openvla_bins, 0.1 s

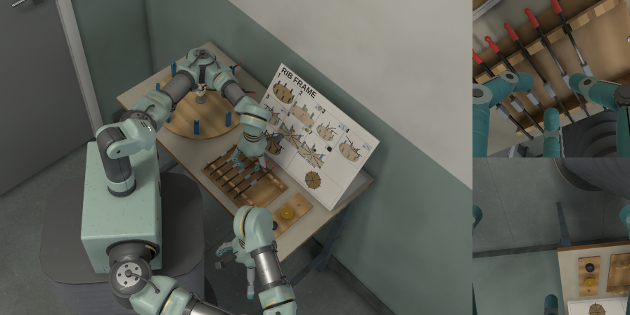R 29 285 1458, -4 56 83, -9 -83 55, 142, tips 0 -82 147, 71 41 147, -71 41 147. L 45 15 1807, -4 56 83, 67 63 -39, 42, tips 0 29 147, 25 -15 147, -25 -14 147. Base. Camera 1592, 4 -56 -83

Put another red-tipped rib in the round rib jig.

128 128 128 128 128 128 255 128 128 128 128 128 128 128 128 128 130 136 128 128 128 128 75 128 128 128 128 128 128 128 128 128 128 128 128
